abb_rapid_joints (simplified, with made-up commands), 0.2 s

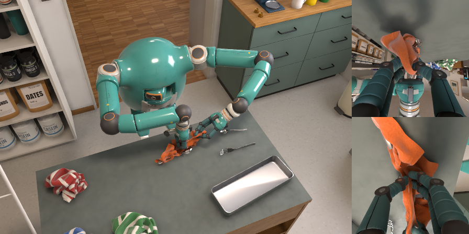R joints 116 38 -72 98 95 -95 -95, 457 9 896, -2 -2 -100, -100 0 2, 0, tips 0 -8 147, 12 4 147, -12 3 146. L joints 96 87 -72 118 -39 42 28, 454 97 939, 0 -82 -57, 100 1 -1, 0, tips 0 7 145, 12 -1 147, -12 -1 147. Torso joints 386. Base. Camera 1274 -280 2101, -62 20 -76, 32 95 -1
T_ROB_R: MoveAbsJ [115.7,37.8,-71.6,97.5,95.3,-94.6,-94.8], v10, fine, tool0;
T_ROB_R: g_MoveTo 0.0;
T_ROB_R: Set_thumb [0.0,-8.5,147.0];
T_ROB_R: Set_index [11.5,4.0,146.7];
T_ROB_R: Set_middle [-11.5,2.9,146.1];
T_ROB_L: MoveAbsJ [95.6,87.5,-71.8,117.8,-39.2,41.7,28.4], v10, fine, tool0;
T_ROB_L: g_MoveTo 0.0;
T_ROB_L: Set_thumb [0.0,6.8,144.9];
T_ROB_L: Set_index [11.5,-0.7,146.8];
T_ROB_L: Set_middle [-11.5,-1.1,146.9];
Set_torso [386.3];
Set_base [0.0,0.0,0.0];

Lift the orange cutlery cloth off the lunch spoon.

T_ROB_R: MoveAbsJ [116.9,36.9,-71.1,97.0,95.9,-93.7,-94.7], v50, fine, tool0;
T_ROB_R: Set_thumb [0.0,27.9,121.1];
T_ROB_R: Set_index [11.5,-23.2,129.7];
T_ROB_R: Set_middle [-11.5,-20.3,131.5];
T_ROB_L: MoveAbsJ [95.0,89.1,-71.2,117.6,-37.9,42.9,27.0], v40, fine, tool0;
T_ROB_L: Set_thumb [0.0,-23.5,123.9];
T_ROB_L: Set_index [11.5,24.1,130.2];
T_ROB_L: Set_middle [-11.5,25.4,130.2];
Set_base [0.0,0.1,0.0];
